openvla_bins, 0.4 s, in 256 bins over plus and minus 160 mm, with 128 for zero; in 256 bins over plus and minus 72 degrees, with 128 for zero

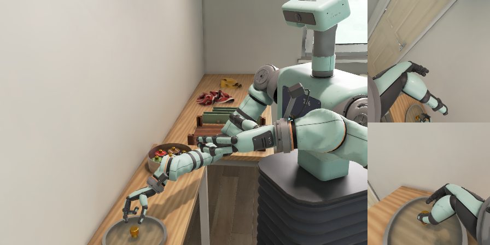R -159 306 1076, -9 91 -41, -98 -2 18, 18, tips 13 18 105, 13 61 106, 5 36 62. L 69 13 694, -67 -24 71, 71 -50 50, 81, tips 13 10 103, 18 -89 104, 3 -89 105. Base. Camera 746, -6 -93 -37

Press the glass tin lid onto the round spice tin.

129 144 134 128 128 128 85 128 126 128 128 130 128 128 128 128 128 128 128 128 128 128 255 128 128 128 128 128 128 128 128 128 128 128 128
